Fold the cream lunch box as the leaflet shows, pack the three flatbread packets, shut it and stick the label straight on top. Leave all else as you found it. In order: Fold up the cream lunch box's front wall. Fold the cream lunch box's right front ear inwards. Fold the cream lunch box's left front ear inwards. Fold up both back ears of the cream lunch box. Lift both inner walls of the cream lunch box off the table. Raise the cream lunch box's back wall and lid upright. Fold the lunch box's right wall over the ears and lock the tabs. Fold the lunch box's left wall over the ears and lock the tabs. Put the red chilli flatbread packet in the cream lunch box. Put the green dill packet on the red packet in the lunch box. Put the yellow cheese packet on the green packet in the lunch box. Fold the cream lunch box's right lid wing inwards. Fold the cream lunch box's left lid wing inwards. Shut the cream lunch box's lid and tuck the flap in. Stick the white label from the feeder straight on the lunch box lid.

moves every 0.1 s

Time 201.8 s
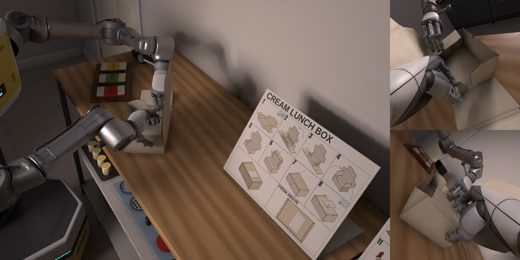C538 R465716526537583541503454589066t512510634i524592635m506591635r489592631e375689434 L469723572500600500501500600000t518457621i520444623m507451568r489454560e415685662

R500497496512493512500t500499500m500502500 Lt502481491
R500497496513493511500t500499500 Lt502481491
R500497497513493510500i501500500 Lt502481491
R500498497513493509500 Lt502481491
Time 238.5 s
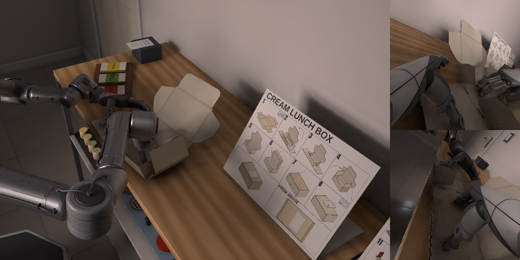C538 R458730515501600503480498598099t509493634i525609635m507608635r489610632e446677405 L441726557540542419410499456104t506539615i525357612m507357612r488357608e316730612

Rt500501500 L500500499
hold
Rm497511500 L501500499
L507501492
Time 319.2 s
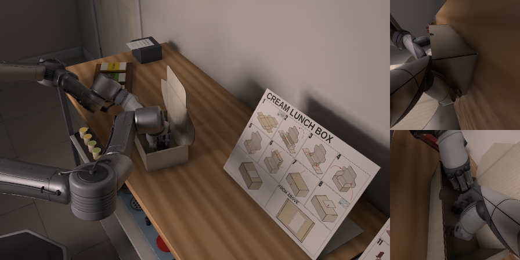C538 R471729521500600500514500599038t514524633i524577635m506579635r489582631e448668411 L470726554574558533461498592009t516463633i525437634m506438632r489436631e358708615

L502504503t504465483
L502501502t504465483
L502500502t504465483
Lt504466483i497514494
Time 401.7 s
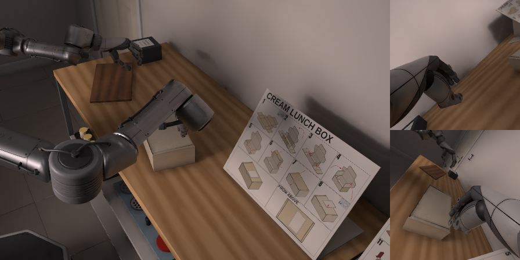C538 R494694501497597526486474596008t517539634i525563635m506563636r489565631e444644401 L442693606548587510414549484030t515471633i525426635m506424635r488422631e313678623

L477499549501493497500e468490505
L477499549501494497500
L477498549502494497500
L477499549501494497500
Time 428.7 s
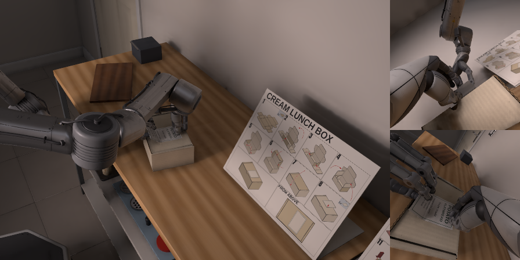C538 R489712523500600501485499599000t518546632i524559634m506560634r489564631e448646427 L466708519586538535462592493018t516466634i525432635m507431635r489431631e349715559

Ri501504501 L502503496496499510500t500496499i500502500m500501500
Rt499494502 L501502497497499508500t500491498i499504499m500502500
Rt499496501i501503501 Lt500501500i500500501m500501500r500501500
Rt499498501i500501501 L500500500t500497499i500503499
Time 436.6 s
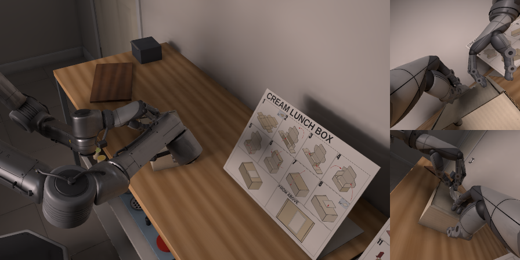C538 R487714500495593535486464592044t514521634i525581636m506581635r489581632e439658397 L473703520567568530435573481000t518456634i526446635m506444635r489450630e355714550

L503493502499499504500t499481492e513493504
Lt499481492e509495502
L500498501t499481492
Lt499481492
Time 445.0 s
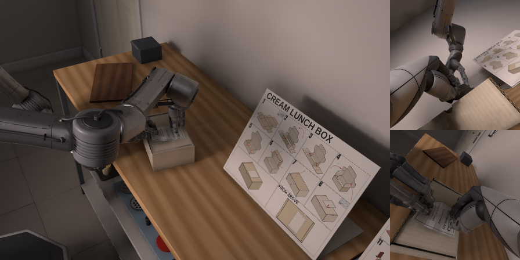C538 R487707524500600500485500599010t516537635i525563636m507564636r489564632e448642426 L469708517586538534462592494000t517457634i525445636m507443635r488449631e353713560

R499502500 L499500502t495490497
R499507500 Lt495490497
R498511500 Lt496490497
R498512500 Lt495490496
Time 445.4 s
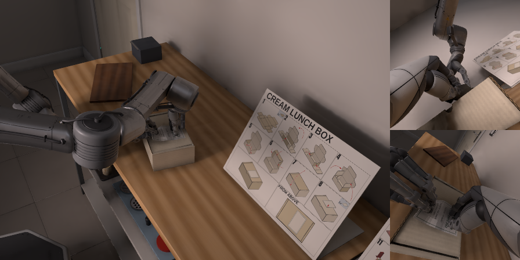C538 R487711524500600500485500599010t516537635i525563636m506563635r489564632e448644427 L469709518586538533462592494000t517456634i525444636m507443635r488449631e353713561

R499510500e499505505 Lt495491496
R499507499m500501500e500503505 Lt495491496
R499507499500500500500e500504504 Lt496490497
Lt496490497
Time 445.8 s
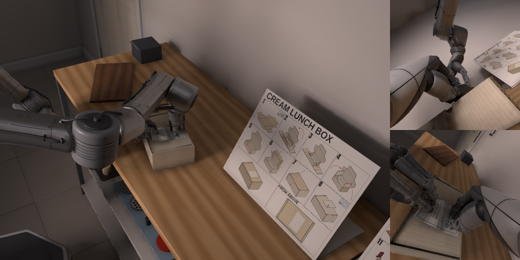C538 R487711524500600500485500599009t516538634i525563635m506563635r489564632e448644427 L469709518586537533462592494000t517457634i525444636m506444635r488449631e353713561

Lt496490497
Rm500501501 Lt498495498i500503499m500501500
L499499500t500500499i500501500m500501500
Ri499500500 Lt500501500i500499500m500499500r500499500
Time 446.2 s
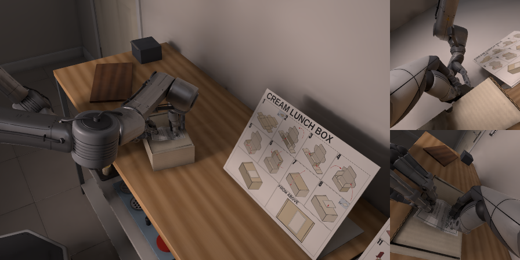C538 R487711524500600500485500599009t516538634i525563635m506563635r489564632e448644427 L469709518586538533462592494000t517458634i525444636m507444635r488449631e353713561

Lt500501500
Li500498500m500498500r500498500
Rm500502501 L499499501t500501500i500498500m500498500r500498500
Lt500503499i500496500m500496500r500496500
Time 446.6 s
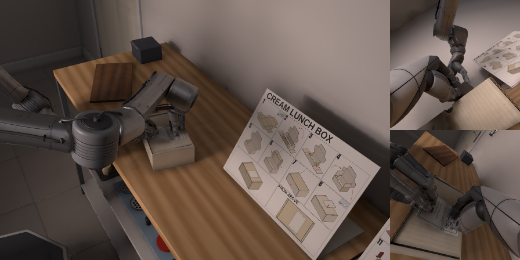C538 R487711524500600500485500599009t516538634i524563635m506563635r489564632e448644427 L469708518586538533462592494001t517459634i525442636m507442635r488447630e353713561

Lt499504499
Ri501501500
hold
Lt499504500i500495500m500496500r500494500
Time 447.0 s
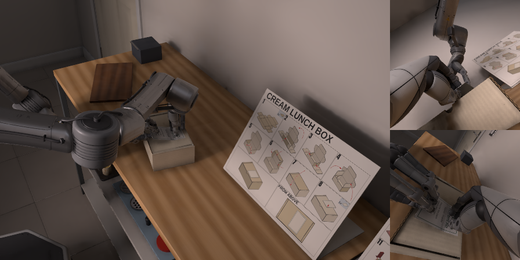C538 R487711524500600500485500599009t516538634i525564635m506563635r489564632e448644427 L469708518586537533462592494008t516463634i525439636m507439635r488444631e353713561

L499498501t499506500i500494499m500495500r500490500
Lr500490501
Lt499504500
Lt499507500i500496500m500496500r500494501
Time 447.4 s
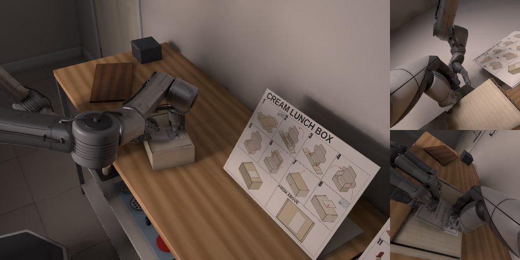C538 R487711524500600500485500599009t516538634i525564635m506563635r489564632e448644427 L469708518586537533462592494017t516467633i525433635m507434635r488434631e354713561

L499499500t499508500m500496500r500495500
Ri500499500 Lt499509501
hold
Lt499508501
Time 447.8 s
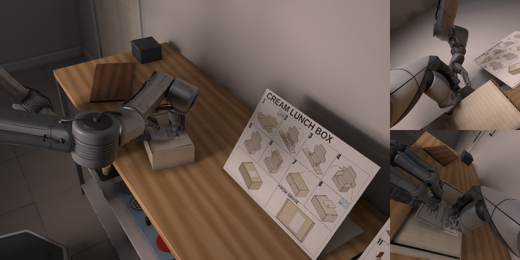C538 R487711524500600500485500599009t516538634i525563635m506563635r489564632e448644427 L469707518586538533462592494024t515470634i525430635m507430635r488429631e354713561

Rt500499501m500502502
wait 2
Rt500498500 Lt499507501
Rm500503501 Lt499508501
Ri500501500
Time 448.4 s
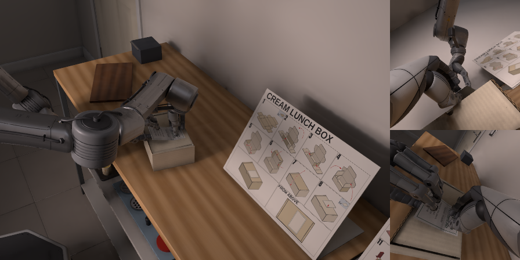C538 R487711524500600500485500599009t516538634i525563635m506563635r489564632e448644427 L469707517586538533462592494024t515471634i525430635m507430635r488429631e354713561

L499500501t499507501
L499497501499500501500
Rm501503502 L497495501499500502500t499506501
L494495500499500502500t499503501
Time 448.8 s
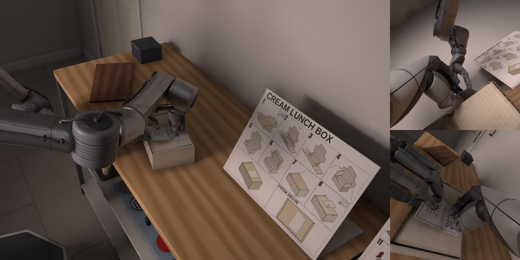C538 R487711524500600500485500599009t517538634i525563635m507563635r489564632e448644427 L469706517586540533460591493030t514477635i525430635m507430635r488429631e353713560

L491496499t500499500
L491498498t501494499
L490499497t501492499e497501501
Rt500498501 L490498497500500501500e496502501
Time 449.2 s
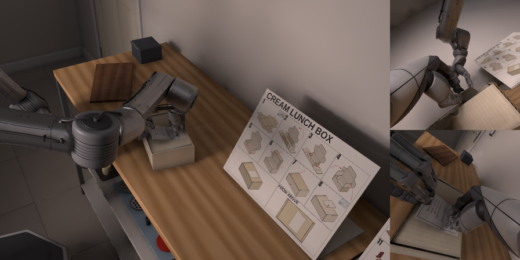C538 R487711524500600500485500599009t516538634i525563635m507563635r489564632e448644427 L464705516585540533460591493025t515471634i525430635m507430635r488429631e351714561

Rm500504502 L488493497499500503500e494503498
L486489495498499505500e492505494
L487489496498499505500
Rt499497501
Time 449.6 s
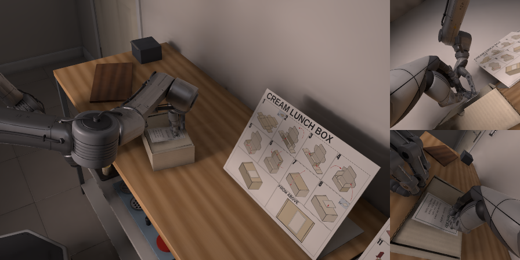C538 R487711524500600500485500599009t517538634i525564635m507563635r489564632e448644427 L459702514582547532454588490023t515469634i525430635m507430635r488429631e347716559

L499498500500500501500
hold
hold
L500498511497506502500t500499500r500501500
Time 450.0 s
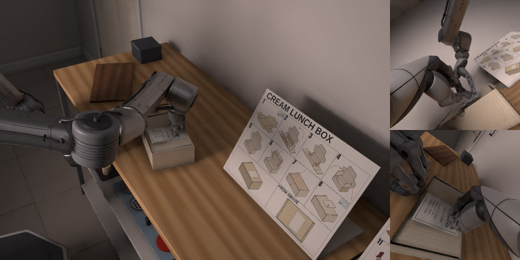C538 R487711524500600500485500599009t517538634i525564635m507563635r489564632e448644427 L460702514582547531453588491023t515469634i525430635m507430635r488429631e347716559

Rt499496501 L500496522494512505500t500493499i500503500m500501500
Rm499503502 L500495528493515507500t500499499i500499500m500499500
L500495527492515507500t500493498i499503499m500502499
L501495525492514506500t499503501i500499501m500500501
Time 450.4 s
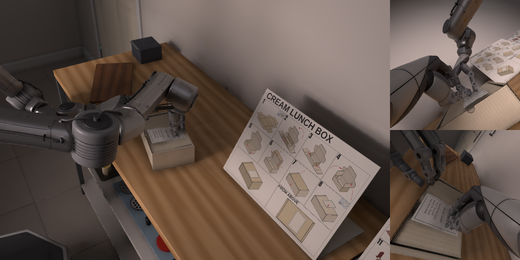C538 R487711524500600500485500599010t516538634i525564635m506563635r489564632e448644427 L460700524581558508443582492017t516464633i524432635m507431634r488430631e343714574

L501495525492514506500m500500501e494481545
L501495526492515506500e495476548
Rm501504502 L501495526493515506500
L502496524493515507500
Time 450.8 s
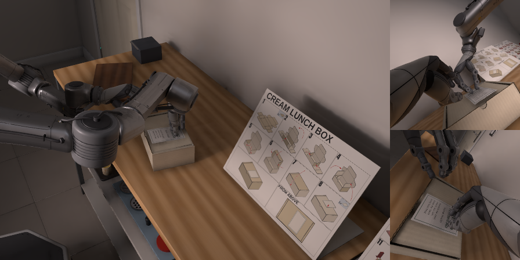C538 R487711524500600500485500599010t516538634i525564635m506563635r489564632e448644427 L460699534575564485435576497021t515468635i525431636m507430636r488430631e340704593

L504497522493514507500
L506500520493514508500
L508502518493514509500
L510503515494514510500
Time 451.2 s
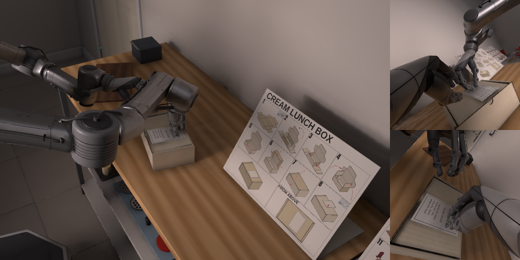C538 R487711524500600500485500599010t516538634i525564635m506563635r489564632e448644427 L462700541561570463426567504021t515468635i525431636m507431636r488430631e340692608

L512505513494513510500
L514507511494513510500
Rt499496500 L514508510495513511500
L514509509496512511500
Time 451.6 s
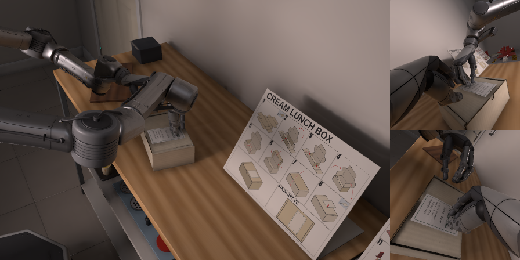C538 R487711524500600500485500599010t516537634i525564635m506563635r489564632e448644427 L467703545542574447419556514021t515468635i525431636m507430636r488430631e349676616

Rm501505502 L513509508496510510500
Rm501505503 L509511505497507506500
Rt500502500i500499500m500501501 L504514503499504503500
Rt501508498i499496499m500499500 L501517500
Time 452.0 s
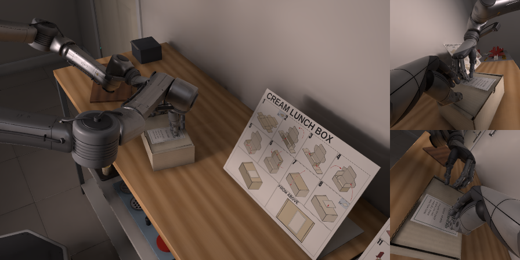C538 R487711525500600500485500599010t516537634i525563635m507563635r489564632e448644427 L470708547531575441416551520021t515468635i525431636m507430636r488430631e356668617

Rt501514496i499493498m500497499 L500515500
Rt501515496 L500510499
Rt500508498
Rt498491503i501506502m500504502 Lt499506501i500500499
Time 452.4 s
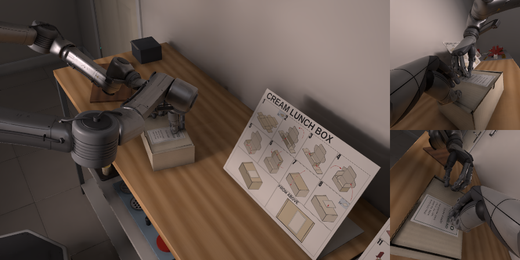C538 R487712525501600501485499599000t518547632i524558634m507560633r489564632e448645427 L470711547531575441416550520016t516463633i525431636m507430636r488430631e356670616

Ri501507503m500505503 Lt499508502
R498505498i501508503m500506503 Lt498509502
R493504499t498492502i501509502 Lt498510502
R487504500t499492502i501509502m500506503 Lt498511502
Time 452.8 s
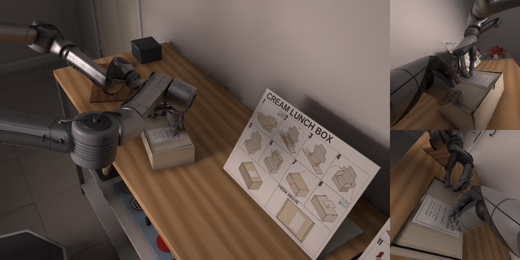C538 R486711524501600501485500599007t517539634i525563635m506562635r489564632e448644426 L470710547531575441416550520017t516463633i525431635m507430636r488430631e356670616

R482505498 Lt498512502
R479505495t499495501 L500505499t498512502
R478506494i501503501m500503501 Lt498513502
R478507493t500498501 Lt497514503
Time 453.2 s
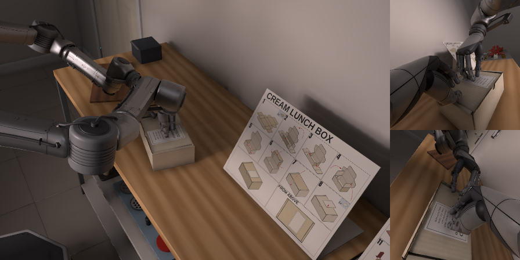C538 R478711523501600501485499599016t516534635i525567636m506565636r489564632e448644421 L470710547531575441416550520017t516464633i525431635m507430636r488430631e356670616

R478507493t500500501i501500500 Lt497515503
R478507492t500501500i500499500e499500490 Lt497515503
R478507492m501501501 Lt497516503
R479508492t500501499i499497499 Lt497517503
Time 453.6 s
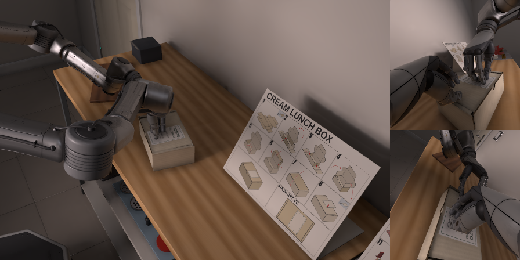C538 R470712521501600501485500599013t516536635i525566636m506565636r489564632e447643416 L470710547531575441416550520018t516465634i525431635m507430636r488430631e356670616

R486507494i500497499m501501500
Ri500497499m500501500 Lt497518502
Lt497519502
hold
R497506500 Lt497519503
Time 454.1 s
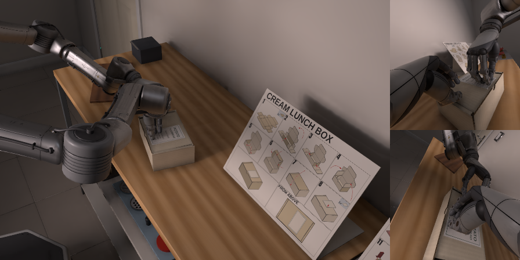C538 R468712520501600501485500599011t516537634i525564635m507565635r489564632e447643414 L470710547531575441416550520019t516465633i525431635m507430636r488430631e356670616

R497505505m500500501 Lt497520503
R498504511
R507504513t500503500 Lt496521502
R518504512t501507499
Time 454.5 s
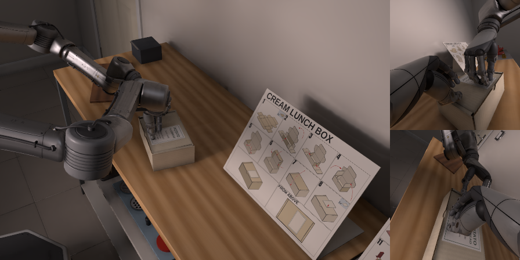C538 R468712523500600500485501599018t515529636i525563635m507563636r489564632e448643418 L470710547531575441416551520019t516466634i525431635m507430636r488430631e356670616

R524504511t502511498i500501500 Lt496522502
R525503510t502514498m500501500
R525504510t503516497 Lt496523502
R524503508m500501500
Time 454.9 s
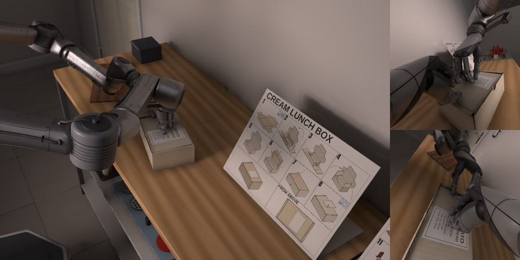C538 R479712527500600500485500599006t517541634i525564635m506562635r489564632e448644426 L470710547531575441416551520019t516466634i525431635m507430636r488430631e356670616

R524502506m500502501e500501521 Lt496524502
R523502503
R518502493t500498500m500503502
R510502484t499495501i500500501m500503502 Lt496525502
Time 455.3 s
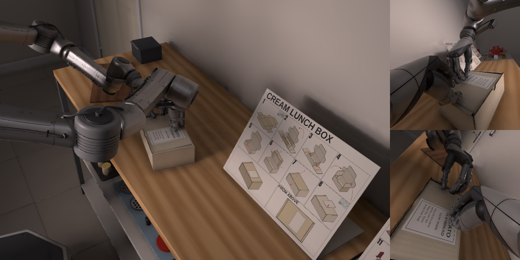C538 R488711529500600500484499599003t518544633i525564635m506563635r489564632e448644432 L470710547531575441416551520019t516466634i525431635m507430636r488430631e356670616

R504503478t499494502m500503502
R497504479t499495501 Lt496525501
R488504483 Lt496525501
R479505487m500500501 Lt496525501
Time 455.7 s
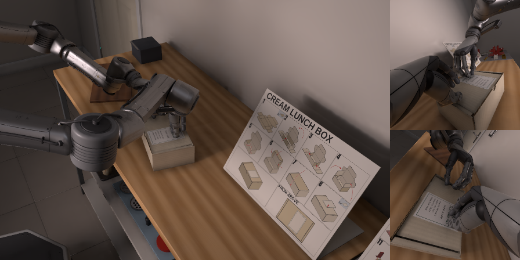C538 R487711521501600501485499599010t517538634i525563636m506565635r489564632e448644423 L470710546531575441416551520020t516467633i525431635m507430636r488430631e356670616

R474505490
R473505491e498498483
R474505491i500501500e498497484
R476505491
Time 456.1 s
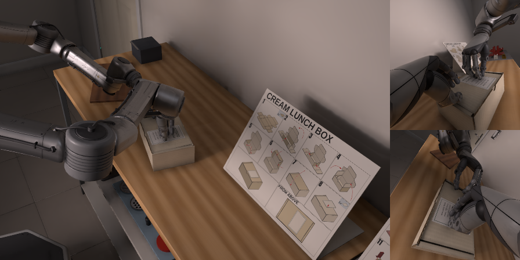C538 R477712517501600501485499599009t517538634i525562635m506563635r489564632e447643415 L470710546531575441416551520021t516467633i525431635m507430636r488430631e356670616

R477505492 Lt496524503
R478505493t500499501i500501500
R485505495 Lt496523503
Ri500501500m501503501
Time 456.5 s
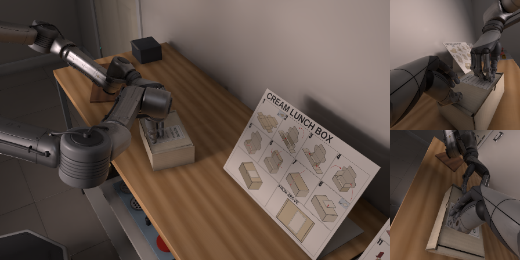C538 R470712515501600501485499599009t517539634i525563635m506563635r489564632e446642410 L470710547531575441416551520020t516467634i525431635m507430636r488430631e356670616

hold
Rt500497500
R498503499t499496500i500501500m500504501r500501500
R498492498t499491500i500504500m500508501r500505500
R499480496t498487500i500509500m500513501r500508500 L498505501t496527501i500497500m500497500r500497500
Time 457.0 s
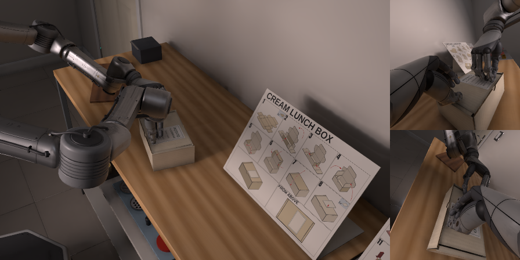C538 R469711514500600500485500599014t516535634i525565635m507567636r489565632e446642409 L470710547531575441416551520020t516467634i525431635m507430636r488430631e356670616

R501471492501502500500t498489500i500511500m500511500r500510500 L497494503t495531500i500494500m500494500r500494500
R502471485501504500500t499491500i500511500m500509499r500511500 L496480507501500500500t494536499i500491501m500491500r500491500
R504474474503507500500t499492500i500511500m500508499r500511500e493482470 L491472510504501501500t495534497i500489501m500489500r500489500
R505476463505511500500t498491500i500511500m500509500r500511500e488484460 L487471512508502501500t497523496i500489500m500489500r500489500
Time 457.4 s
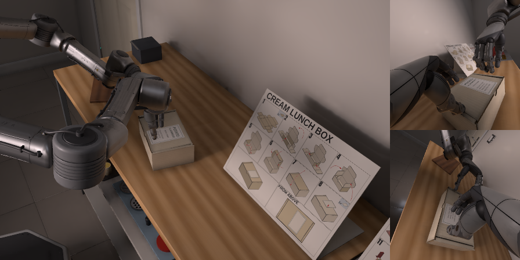C538 R471700508501600502491498600040t514523634i525578635m507580635r489579632e445635401 L469703549530576443416549521062t510499634i525422636m507421636r488421631e356662620

R506478456505513500500t498489500i500511500m500510500r500511500 L481473514512504502500t500498500i500489500m500489500r500489500
R506479454505514500500t498489500i500511500m500510500r500511500 L476477516516506503500t502488502i500489500m500489500r500489500
R507480455506514500500t499491500i500508500m500508500r500509500 L475478519518507503500t502489502i500489500m500489500r500489500
R507480456506514500500 L474479520518507503500t500498501i500489500m500489500r500489500
